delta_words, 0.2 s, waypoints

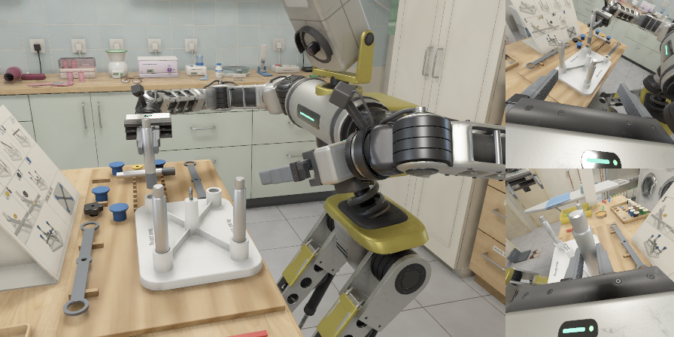R -235 310 945, 19 28 -94, -98 2 -19, 23. L 71 231 616, -60 41 69, 75 0 66, 110. Base. Camera 507, 1 35 94, 100 -2 0

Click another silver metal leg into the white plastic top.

R right 1 down 7 near 2 tipnear 1 ccw 1 tipleft 1 close 23 L right 0 B500500500
